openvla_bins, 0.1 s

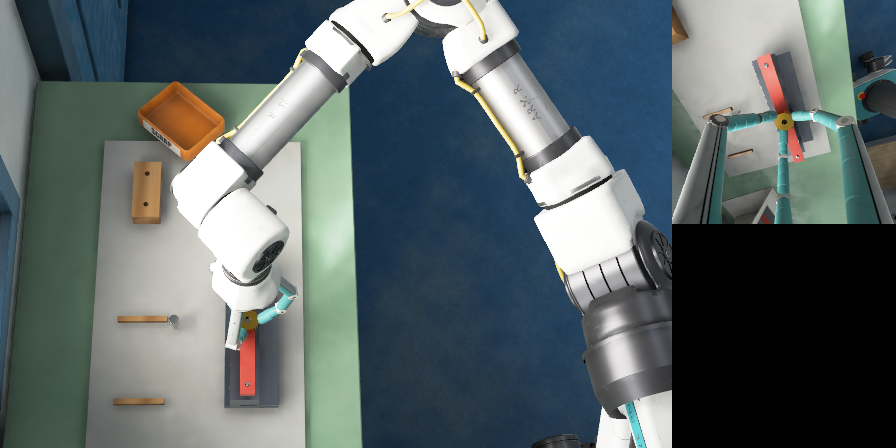R -120 130 1518, -7 40 91, 69 68 -25, 24, tips 0 -18 199, 16 11 198, -16 8 198. Base. Camera 1544, 7 -40 -91

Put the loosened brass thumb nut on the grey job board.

128 127 128 131 112 92 14 128 129 127 127 127 127 129 127 127 128 128 128
